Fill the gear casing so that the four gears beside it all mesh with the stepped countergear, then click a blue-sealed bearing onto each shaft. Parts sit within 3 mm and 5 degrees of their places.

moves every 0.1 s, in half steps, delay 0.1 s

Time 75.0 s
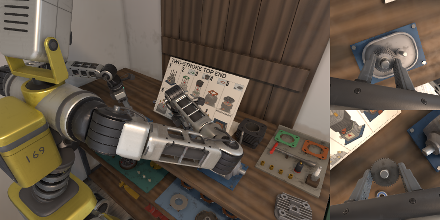C534 R521649427531594516546500411052e535606352 L451653477530595510531500405035e362596479

R441448541500464500500 L500496500500500500521
R442450540500464500500 L503468505
R442450540500464500500 L509444516501502497500
R441454541502464499500 L527462542501506495500
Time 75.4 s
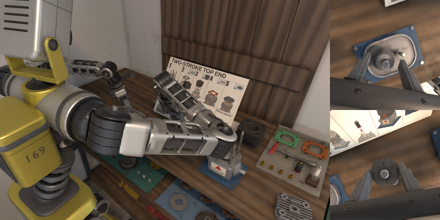C534 R509638437525594523569499428052e534603364 L451648478530595510530500405056e363595480

R439460542502464499500 L545494571500508493500
R439468542500464500500 L554510582502514487500
R438474540501464502500e481482548 L554516582504518484500
R435480540501464502500 L554518582504518484500
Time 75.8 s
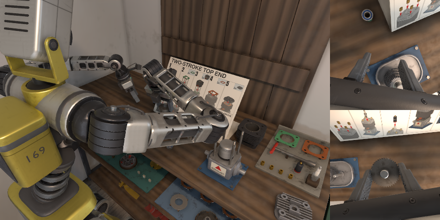C534 R493630447516594530588500453052e529599378 L463647496540592507520499402056e370595481

R436486541502464499500 L553522580503516485500
R434494542500464500500 L552532569504514486500
R434498545500464500500 L550540554505512488500
R433504543501464502500 L544548532
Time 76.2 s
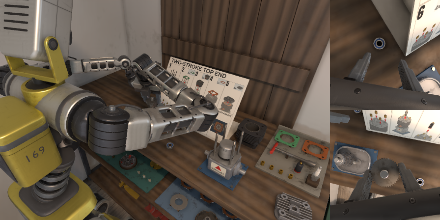C534 R479629457508594533598499479052e523598389 L475654511549587504509499400056e382599479

R432508542503464501500 L534550515
R432510542502464499500 L519532505
R434512542500466500500
R446522534501472502500
